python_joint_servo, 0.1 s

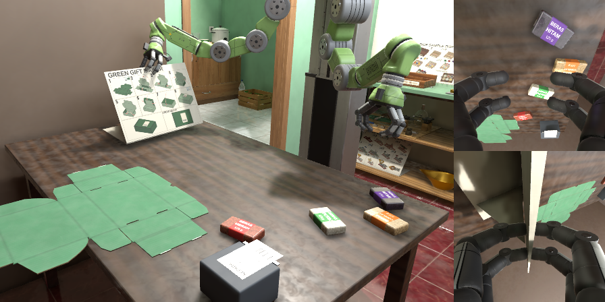R joints 41 30 31 54 98 -137 -67, 603 -425 279, 46 52 -72, -22 85 47, 0, tips 18 -8 130, 18 5 131, -18 5 130, -18 -9 130. L joints 67 -30 74 77 77 -150 -88, 281 509 202, 26 0 -97, 0 100 0, 47, tips 18 31 130, 18 -32 130, -18 -32 130, -18 32 130. Torso joints 707. Base. Camera 1243 1147 544, -52 -78 -35, -83 55 2
right.servo_j([0.721, 0.519, 0.541, 0.944, 1.712, -2.386, -1.175])
right.gripper.move(0.000)
right.move_thumb(0.018, -0.008, 0.130)
right.move_index(0.018, 0.005, 0.131)
right.move_middle(-0.018, 0.005, 0.130)
right.move_ring(-0.018, -0.009, 0.130)
left.servo_j([1.166, -0.522, 1.289, 1.336, 1.352, -2.627, -1.530])
left.gripper.move(0.047)
left.move_thumb(0.018, 0.031, 0.130)
left.move_index(0.018, -0.032, 0.130)
left.move_middle(-0.018, -0.032, 0.130)
left.move_ring(-0.018, 0.032, 0.130)
torso.move(0.707)
base.move(0.000, 0.000, 0.000)

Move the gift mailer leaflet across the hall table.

right.servo_j([0.746, 0.524, 0.504, 0.951, 1.655, -2.331, -1.221])
right.move_thumb(0.018, 0.007, 0.118)
right.move_index(0.018, -0.019, 0.109)
right.move_middle(-0.018, -0.020, 0.109)
right.move_ring(-0.018, 0.017, 0.110)
left.servo_j([1.165, -0.520, 1.287, 1.336, 1.351, -2.626, -1.531])
left.move_thumb(0.018, 0.032, 0.131)
